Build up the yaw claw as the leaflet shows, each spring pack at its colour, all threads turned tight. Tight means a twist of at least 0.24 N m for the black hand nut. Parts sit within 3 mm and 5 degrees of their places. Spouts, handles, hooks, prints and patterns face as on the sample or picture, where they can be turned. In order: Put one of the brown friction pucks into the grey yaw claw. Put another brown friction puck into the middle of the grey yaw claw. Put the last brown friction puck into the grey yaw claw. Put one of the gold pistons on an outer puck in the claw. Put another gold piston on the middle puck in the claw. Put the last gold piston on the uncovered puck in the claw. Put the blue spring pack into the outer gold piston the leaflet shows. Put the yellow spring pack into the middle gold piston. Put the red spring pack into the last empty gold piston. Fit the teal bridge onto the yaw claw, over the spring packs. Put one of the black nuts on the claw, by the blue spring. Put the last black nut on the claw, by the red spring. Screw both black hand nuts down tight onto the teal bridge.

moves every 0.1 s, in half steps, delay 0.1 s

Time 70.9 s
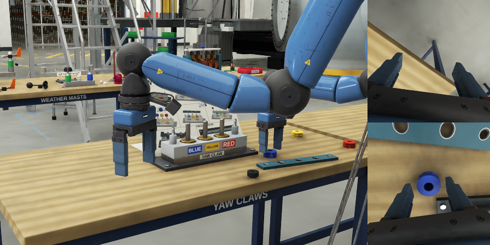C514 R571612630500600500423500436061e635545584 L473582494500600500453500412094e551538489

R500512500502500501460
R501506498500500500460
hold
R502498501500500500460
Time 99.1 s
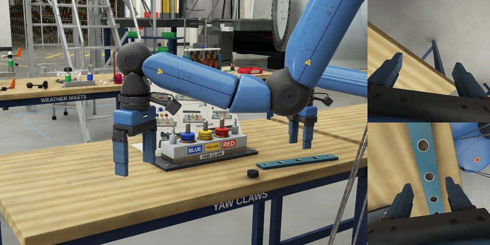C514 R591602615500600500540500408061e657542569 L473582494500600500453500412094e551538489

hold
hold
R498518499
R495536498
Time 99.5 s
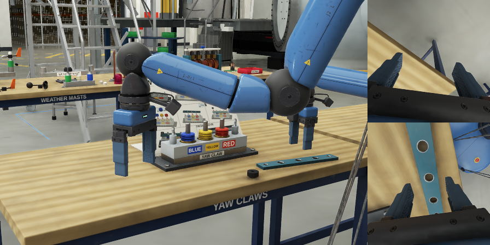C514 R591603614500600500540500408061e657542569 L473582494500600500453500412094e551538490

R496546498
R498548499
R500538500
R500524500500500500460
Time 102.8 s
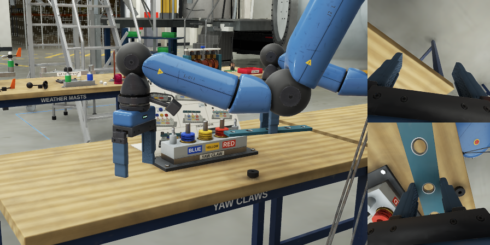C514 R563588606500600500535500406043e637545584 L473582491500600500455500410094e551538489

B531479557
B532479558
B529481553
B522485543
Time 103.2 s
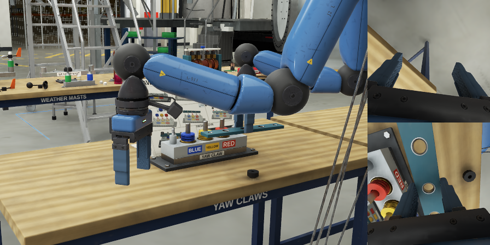C514 R542588609500600500550500413043e620545598 L473582480500600500471500404094e551538491

B514490529
B506496513
hold
hold
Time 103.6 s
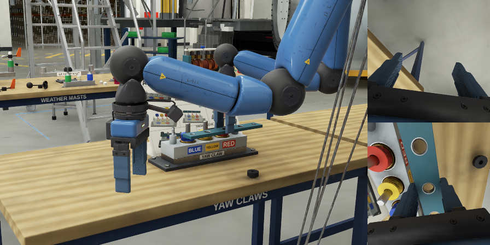C514 R529589608500600500558500419043e609545605 L473582473500600500480500402094e550538491

hold
hold
hold
hold
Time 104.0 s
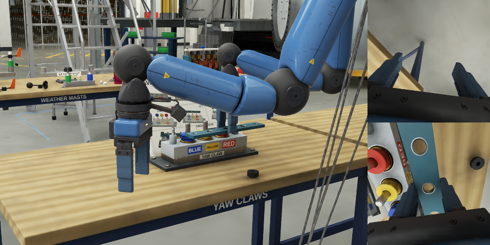C514 R531588607500600500558500418043e609545605 L474582472500600500480500402094e550538491

hold
hold
hold
R495482507
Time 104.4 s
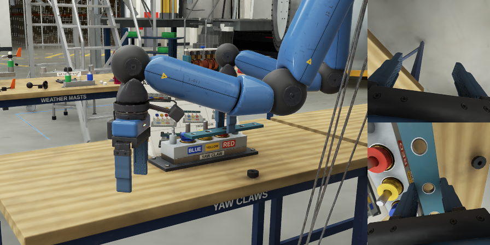C514 R530588607500600500558500418043e609545605 L474582473500600500480500402094e550538491

R485472515
R471456527501502503500
R461448535500504504500
R453454547500506504500
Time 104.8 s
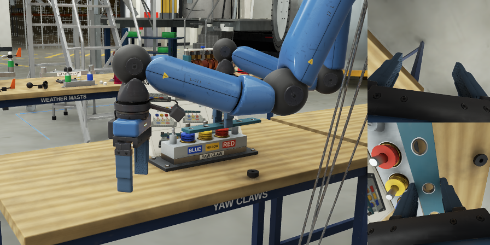C514 R527583611499600500558500418043e605545605 L474582472500600500480500402094e550538491

R453468553502506505500
R463488549501504503500
R476504540501504498500
R489510521500502496500
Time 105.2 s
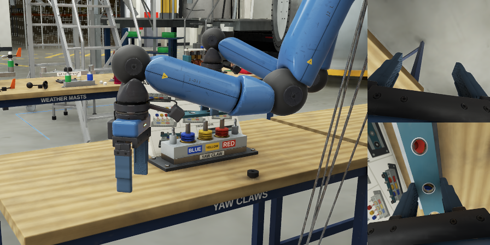C514 R517578621497600500554502416043e594545607 L474582472500600500480500402094e550538491

R498508505500500496500
R503502499
hold
hold
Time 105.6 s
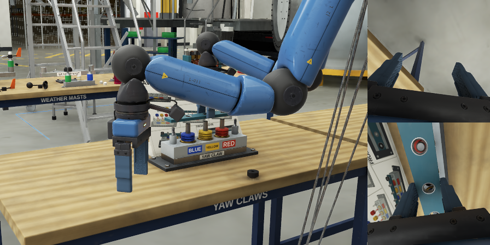C514 R516581625500600500554500416043e591544608 L474582473500600500480500402094e550538491

hold
hold
R498498499
R498504499
R499506497
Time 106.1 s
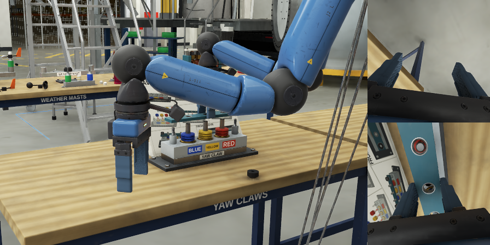C514 R516581624500600500554500416043e591544608 L474582472500600500480500402094e550538491

R499504497
R499504497
R501504498
R503504499
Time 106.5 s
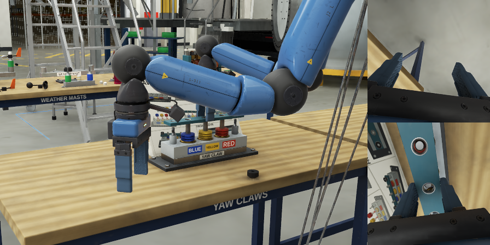C514 R515583624500600500554500416043e591544608 L474582472500600500480500402094e550538491

R500504500
R500506500
R502504501
R503504499
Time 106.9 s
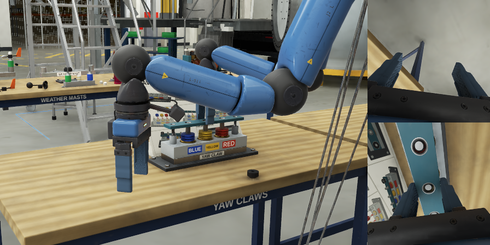C514 R515586624500600500554500416043e592544608 L474582472500600500480500402094e550538491

R501506498
R501504498
R501504498
R500504500
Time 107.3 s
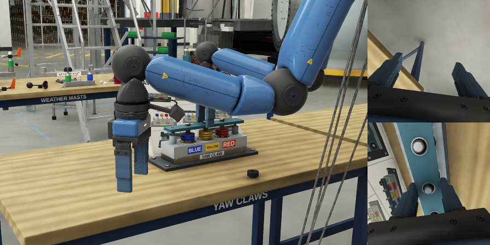C514 R515588624500600500554500416043e592544608 L474582472500600500480500402094e550538491

R500504500
R503504499
R503510499500500500512
hold
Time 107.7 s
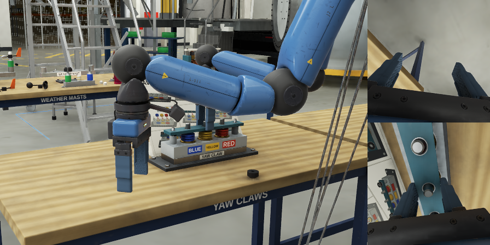C514 R515591624500600500554500416043e593544608 L474582472500600500480500402094e550538491

R500500500
hold
hold
hold
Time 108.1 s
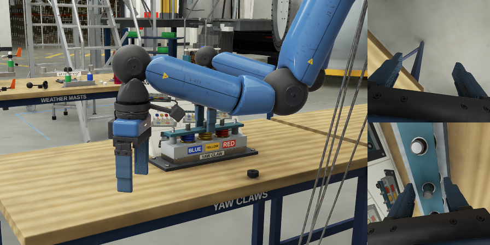C514 R515592624500600500554500416055e593544608 L474582472500600500480500402094e550538491

hold
R501480498500500500497
R503460497500502500500
R513446486500510500500
R526444470500520500500
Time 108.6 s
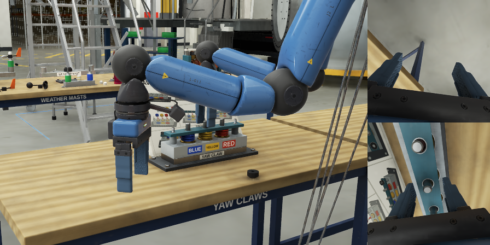C514 R516586624499600500552500415052e593544608 L474582472500600500480500402094e550538491

R541462450499528502500
R553486438499534502500
R557510435499538497500
R554530436497538497500
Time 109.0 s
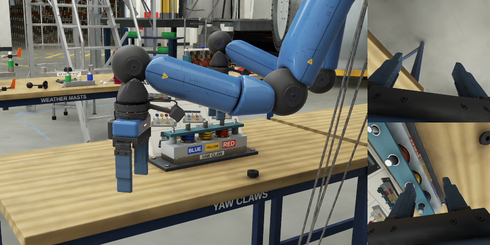C514 R525580612498600501532501405052e600545605 L474582472500600500480500402094e550538491

R549544438499538497500
R546548439499538497500
R546548439498536499500
R547546438499536502500
